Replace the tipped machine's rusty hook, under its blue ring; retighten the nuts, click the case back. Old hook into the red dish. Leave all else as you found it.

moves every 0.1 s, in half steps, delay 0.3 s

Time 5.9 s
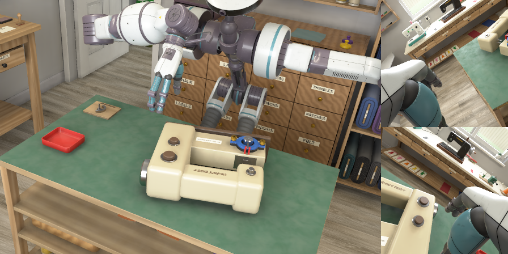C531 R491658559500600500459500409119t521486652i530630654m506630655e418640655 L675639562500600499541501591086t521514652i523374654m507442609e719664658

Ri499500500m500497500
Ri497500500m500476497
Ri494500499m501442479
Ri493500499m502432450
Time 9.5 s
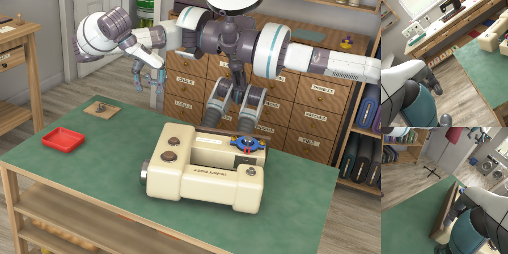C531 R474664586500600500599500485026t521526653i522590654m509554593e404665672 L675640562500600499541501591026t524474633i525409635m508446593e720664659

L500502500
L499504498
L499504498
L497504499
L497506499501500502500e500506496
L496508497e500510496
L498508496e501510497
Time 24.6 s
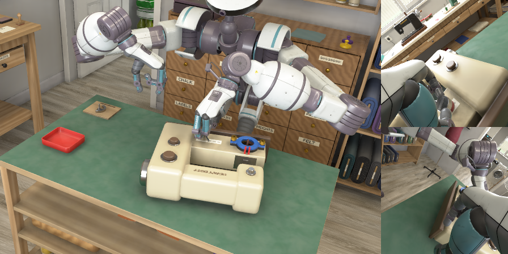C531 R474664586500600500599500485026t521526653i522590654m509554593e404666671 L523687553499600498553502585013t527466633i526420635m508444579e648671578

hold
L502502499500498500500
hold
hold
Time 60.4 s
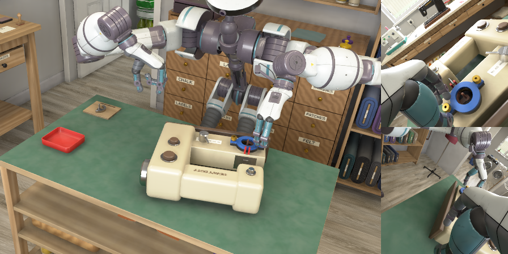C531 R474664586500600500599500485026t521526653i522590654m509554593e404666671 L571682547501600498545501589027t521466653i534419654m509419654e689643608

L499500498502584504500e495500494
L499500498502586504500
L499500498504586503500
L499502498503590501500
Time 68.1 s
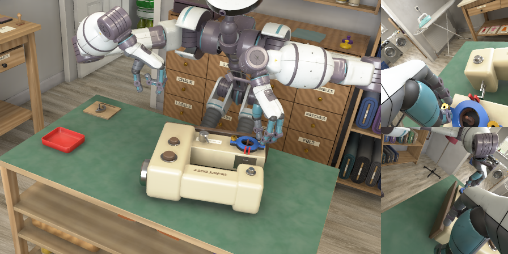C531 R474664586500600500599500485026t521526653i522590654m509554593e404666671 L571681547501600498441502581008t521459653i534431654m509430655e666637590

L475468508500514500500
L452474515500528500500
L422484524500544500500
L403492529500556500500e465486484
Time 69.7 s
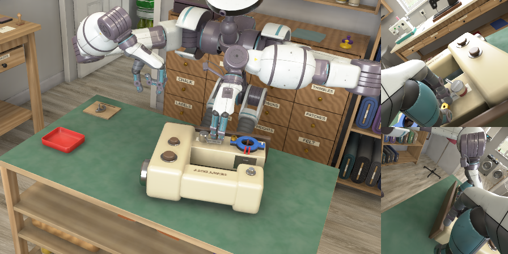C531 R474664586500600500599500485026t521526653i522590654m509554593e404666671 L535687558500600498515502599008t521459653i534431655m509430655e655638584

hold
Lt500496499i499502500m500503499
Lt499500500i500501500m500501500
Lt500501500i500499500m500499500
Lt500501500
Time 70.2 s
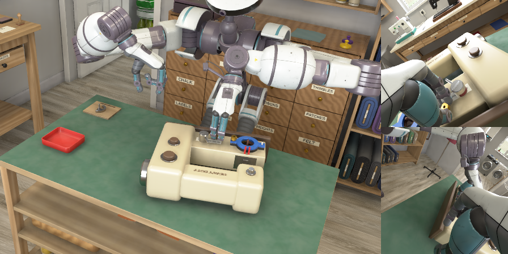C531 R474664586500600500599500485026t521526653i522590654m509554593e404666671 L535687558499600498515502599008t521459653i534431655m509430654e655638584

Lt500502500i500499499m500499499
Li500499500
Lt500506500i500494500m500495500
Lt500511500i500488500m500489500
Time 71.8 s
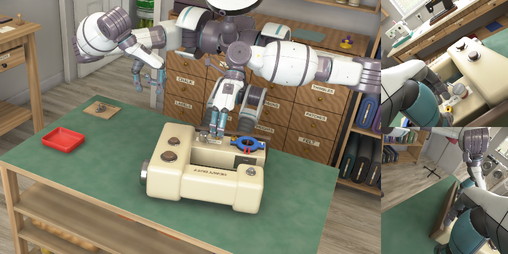C531 R474664586500600500599500485026t521526653i522590654m509554593e404666671 L535682558500600498524502597026t522464652i533418654m509419654e658637585

L507484496502586504500e540522522
L506486495502586504500
L510488493502584504500
L511490490503584501500
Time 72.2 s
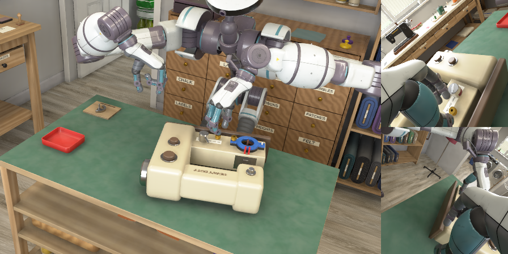C531 R474664586500600500599500485026t521526653i522590654m509554593e404666671 L536679557500600498571502570030t521467653i533417654m509417655e668642590

L512492489503586501500
L512496492503588501500e461516472
L513498491503592501500
L515496490502600499500
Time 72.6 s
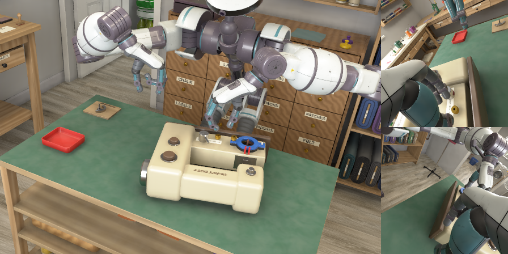C531 R474664586500600500599500485026t521526653i522590654m509554593e404666671 L538676556498600499598502519030t521467653i533417654m509417655e670646591

L514500488504608498500e410512451
L514502488503610496500e399506450
L514504488503610496500e397504456
L515504490501610497500e394502459
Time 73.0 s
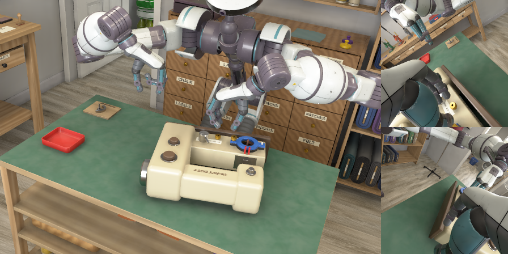C531 R474664586500600500599500485026t521526653i522590654m509554593e404666671 L541675555497600500590502457030t521467653i533416654m509417655e661650585

L513502491501598497500e411496471
L511504495500576496500e432476481
L507504496500560496500e457428495
L507504496500556496500e467386510
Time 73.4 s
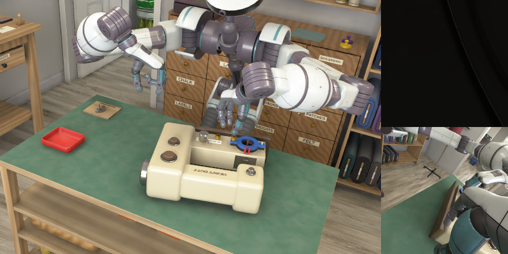C531 R474664586500600500599500485026t521526653i522590654m509554593e404666671 L544675552497600502537502407030t521467653i533416654m509417655e643652576

L507504496498558496500e463364519
L507506496498562496500e454366525
L507508496499564498500e449378528
L505516497499552498500e461422520
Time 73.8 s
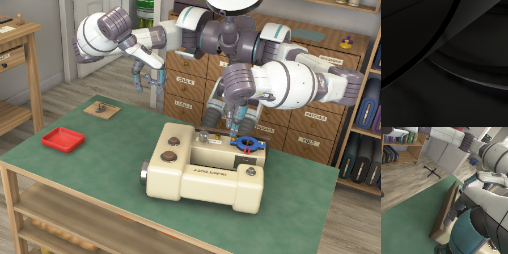C531 R474664586500600500599500485026t521526653i522590654m509554593e404666671 L546676551499600503490503401030t521467653i533416654m509417655e633640575

L504524498499536498500e478466509
L503526496499518498500e489494501
L501520497
L500512500
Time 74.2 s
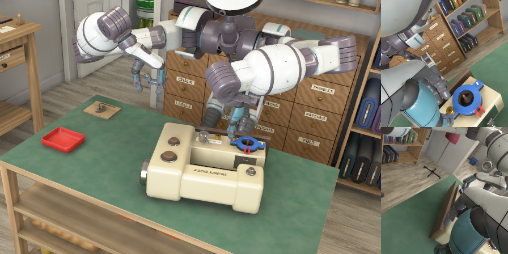C531 R474664586500600500599500485026t521526653i522590654m509554593e404666671 L547678551501600503451502413030t521467653i533416654m509417655e625618580

L498504501498500501500
hold
hold
hold
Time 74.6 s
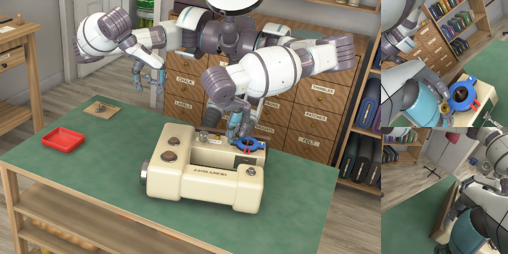C531 R474664586500600500599500485026t521526653i522590654m509554593e404666671 L547682550501600502445503417030t521467653i533416654m509417655e623617580

L503502501t500498500m500502500
Lt500494500i500504500m500505500
Lm500505500
Lt500495500i500504500m500505500
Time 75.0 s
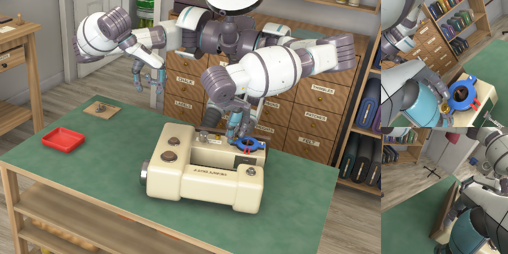C531 R474664586500600500599500485026t521526653i522590654m509554593e404666671 L547682550501600502445502417030t521467653i533416654m509417655e623618580

Lt500496500i500504500m500505500
Lt500496500i500504500m500505500
Lt500501500i500504500m500506500
Lt500501500i500504500m500506500
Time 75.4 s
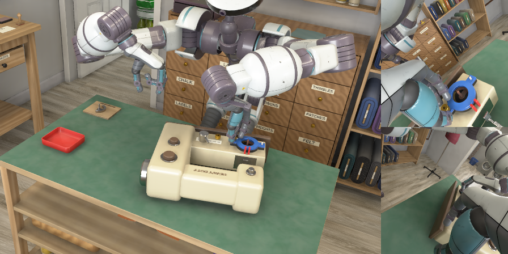C531 R474664586500600500599500485026t521526653i522590654m509554593e404666671 L548683550501600502445502417019t521461653i533421654m509423655e624618580

Li500504500m500501499
Li500504500m500500499
Li500504500
Li500504500
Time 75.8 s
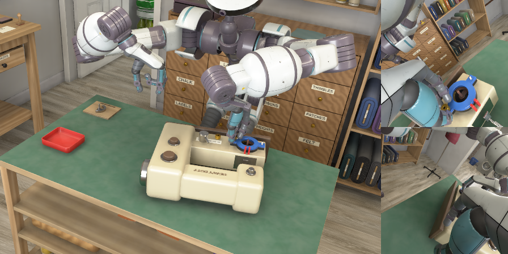C531 R474664586500600500599500485026t521526653i522590654m509554593e404666671 L548683550501600502445502417014t521461654i533426654m509428655e624618580

Li500505500
Li500505500
Lt500497500i500501500
Lt501491498i499502499m499504499
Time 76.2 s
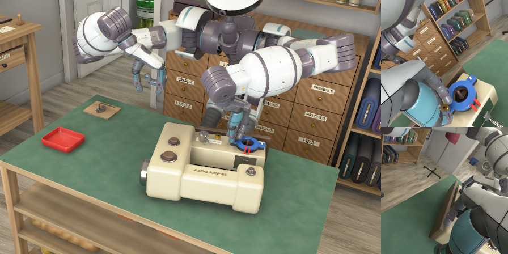C531 R474664586500600500599500485026t521526653i522590654m509554593e404666671 L548683550501600502445502417012t521461654i534430655m509427654e624618580

Lt501484495i498505497m499507497
L500500500500488500500t501483495i498507497m499507497
L500500500500468500500t501487496i499506497m500505497
L501500502500440500500t501488497m500505498e528508502
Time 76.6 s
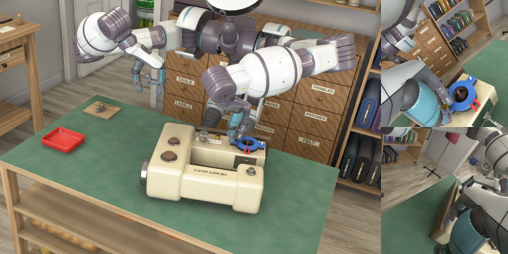C531 R474664586500600500599500485026t521526653i522590654m509554593e404666671 L548683550501600502445502417009t522460653i533432655m509428654e624618580

L501500502500412500500i499506498e557528502
L502500499500394500500t502487496e587554503
L502500499501388502500t502485495i498507497m499506497e608568510
L502500499499388503500t502484495i498508497m499507497e616576517
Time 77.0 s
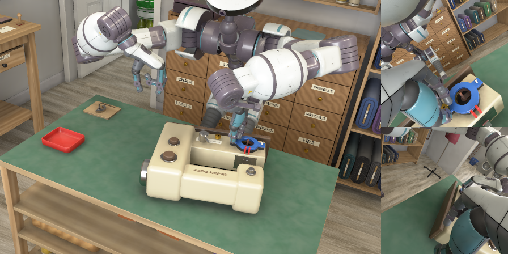C531 R474664586500600500599500485026t521526653i522590654m509554593e404666671 L547683550501600501470502405007t521458653i534432654m509429654e627619580

L503500501499388503500t502484495i498509497m499508497e619572527
L502500499500386504500m500508497
L502500499500386504500
L502500499499390503500e601504559
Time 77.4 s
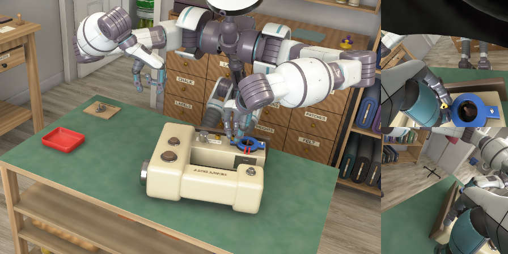C531 R474664586500600500599500485026t521526653i522590654m509554593e404666671 L548683550501600501544501410007t521457653i533432654m508429654e645630581

L502500499499398503500
L501500497497406504500e572490553
L501500497497414504500
L501500497497422504500e542480539
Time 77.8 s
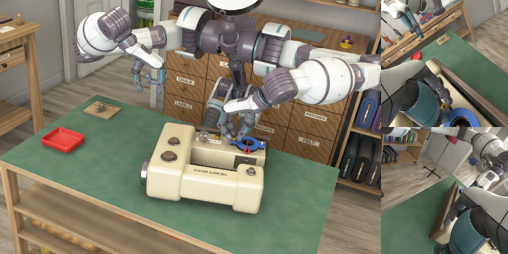C531 R474664586500600500599500485026t521526653i522590654m509554593e404666671 L548683551500600501594500466006t521457653i534432655m509429654e666636590

L501500497496426502500e530488528
L502500499496428502500e522508516
L501500497497428499500e513522503
L503502496497426499500e500530491
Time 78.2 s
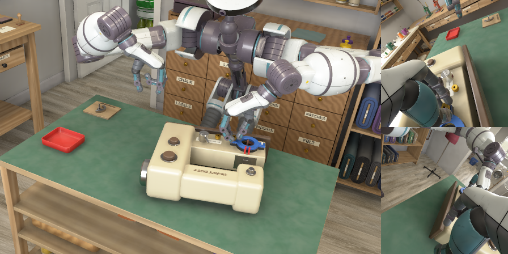C531 R474664586500600500599500485026t521526653i522590654m509554593e404666671 L547683551498600501597501523006t521457653i534432655m509429654e677633599

L501500497497422499500e485532479
L501500497497416499500e469540464
L503500496499408498500e452536453
L501502497499400498500
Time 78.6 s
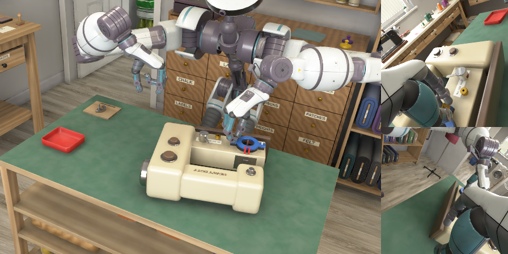C531 R474664586500600500599500485026t521526653i522590654m509554593e404666671 L547683551499600499574502567006t522457653i534432655m509429654e679635600

L501500497499394498500
L501500497498392496500e400458448
L502500499500392496500e386446452
L502500499500390496500e383428463
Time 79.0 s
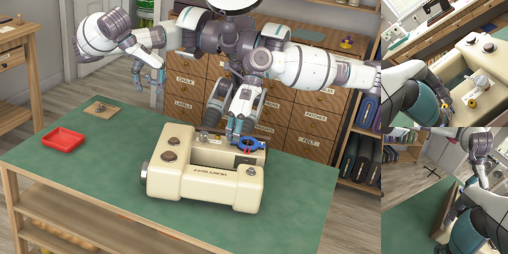C531 R474664586500600500599500485026t521526653i522590654m509554593e404666671 L547683551498600499518502598006t522458653i534432655m509430654e670642592

L502502499502390495500e383412476
L502500499502388495500e385404489
L502500499502388495500e389400502
L502500499500388496500e398406511
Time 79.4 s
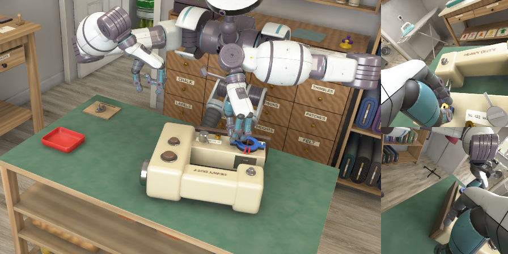C531 R474664586500600500599500485026t521526653i522590654m509554593e404666671 L547683550499600498446501584006t522458653i534432655m509431654e650632583

L503500501500394496500e414428512
L503500501501416497500t500483494i498509496m500505497e439454508
L503500501502444499500e453450517
L503500501502470499500e464448522
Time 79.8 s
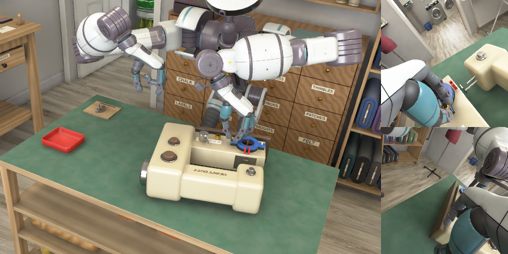C531 R474664586500600500599500485026t521526653i522590654m509554593e404666671 L547683550501600499403501522006t522458653i534432654m509431654e629613583

L503498501500486500500e477458521
Li498506497
hold
hold
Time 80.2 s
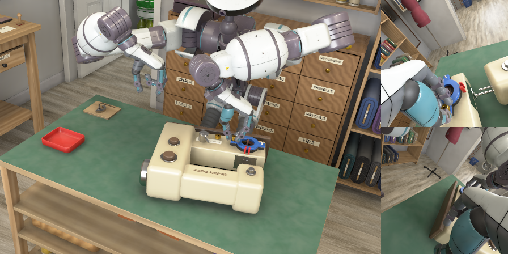C531 R474664586500600500599500485026t521526653i522590654m509554593e405666671 L547683550502600500401502486006t520459653i534434654m509430653e619603586

hold
Lt503484495i499506498
L503496501t501493498i499503499m500503499
Lt500501500i499500500m500499500
Li500499500
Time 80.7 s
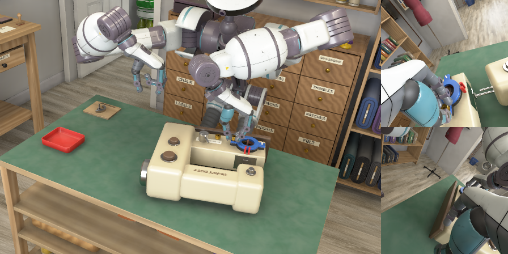C531 R474664586500600500599500485026t521526653i522590654m509554593e404666671 L547683550502600500401502485007t520459653i533433653m509430653e618601587

Lm500499500
L499498503500504500500t500499500i500499500m500499500
L498498501500522500500t500500499i500498500m500498500
L500498500500546500500t500504499i500493500m500493500
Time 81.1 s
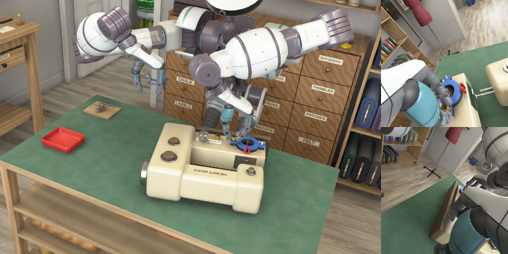C531 R474664586500600500599500485026t521526653i522590654m509554593e404666671 L548682550502600500401502485011t520461653i533432654m509429654e618600587

L501498502500576500500t501507499i500487500m500492500e539492511
L501500502500598500500t501505501i500490501m500493501e567516504
L499500503500610500500t501501501e594546495
L501502502501614502500t501498501e615570493
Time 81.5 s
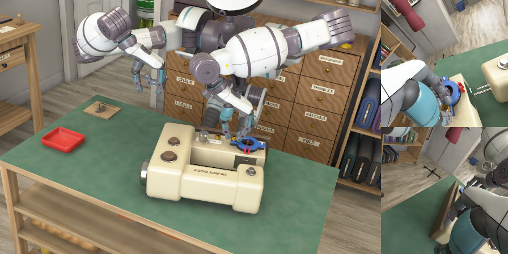C531 R474664586500600500599500485026t521526653i522590654m509554593e404666671 L547682550502600500400502500014t520462653i533429654m509426654e620600588

L502500499499614503500m500499500e626588497
L502500499499614503500e633608502
L503500501499612503500e633618511
L503500501500612504500
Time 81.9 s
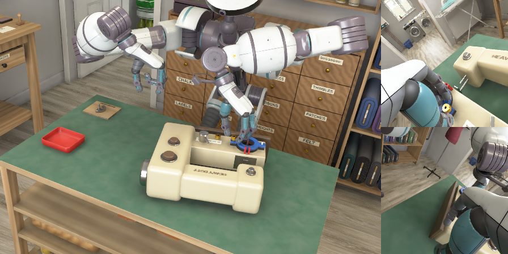C531 R474664586500600500599500485026t521526653i522590654m509554593e404666671 L547682551503600500424502565027t521466653i533419655m509419654e635607587

L504500498500608504500
L502500499500606504500e603556549
L503500501500598504500
L502498499500592504500
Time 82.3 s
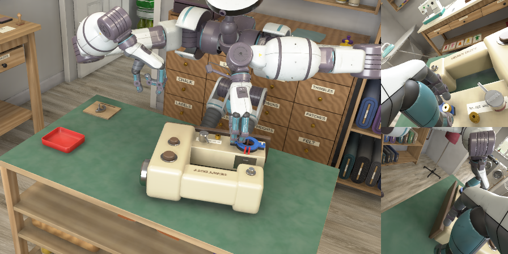C531 R474664586500600500599500485026t521526653i522590654m509554593e404666671 L547682551502600498492502600026t521465654i533419655m509419654e660627589

L501500497502588504500e544536525
L501500497503584505500
L499500498503582505500
L502500499502580504500
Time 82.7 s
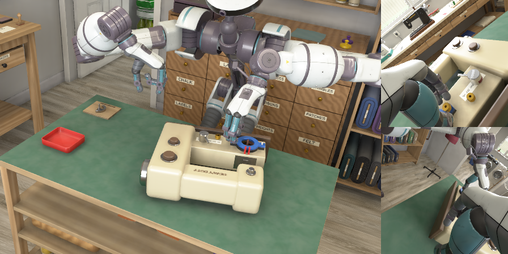C531 R474664586500600500599500485026t521526653i522590654m509554593e404666671 L548682551501600498557502582026t521465654i533419655m509419654e676637597

L499500498501580502500e486518485
L499500498504580503500
L499500498504586503500e461512468
L499502498503592501500
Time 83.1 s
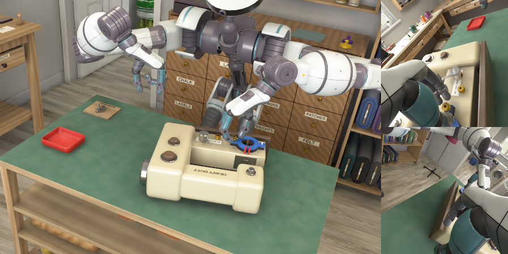C531 R474664586500600500599500485026t521526653i522590654m509554593e404666671 L548682551499600498592502539026t521465654i533419655m509419654e679642598

L497500499502598499500e426510447
L497500499502604499500e410506442
L496500497504610498500
L497500499504614498500e388498442
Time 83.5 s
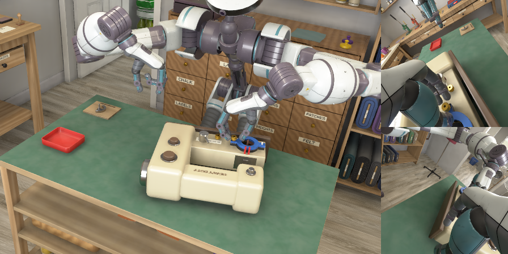C531 R474664586500600500599500485026t521526653i522590654m509554593e404666671 L548682550498600499598502481026t521465654i533419655m509419654e672645593

L497500499504614498500e384486449
L497500499501614497500e390482459
L496500502501606497500e401486467
L496498502500588496500e418474479
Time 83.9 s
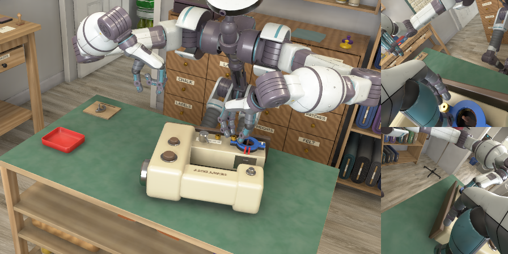C531 R474664586500600500599500485026t521526653i522590654m509554593e404666671 L548682550498600501560502420026t521465654i533419655m509419654e654646582

L496498502500572496500e437430496
L498498501498564496500e445390510
L500498500499560498500e452384520
L500496500499554498500e454404519
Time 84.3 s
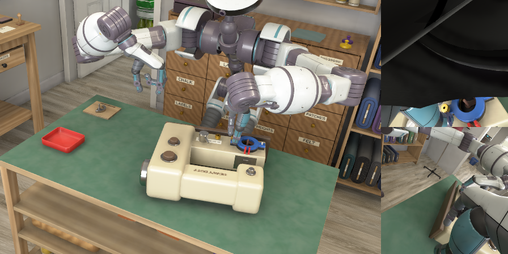C531 R474664586500600500599500485026t521526653i522590654m509554593e404666671 L548682550499600502493502400026t521465654i533419655m509419654e636643575

L500500500499538498500e468434516
L500502500499522498500
hold
hold
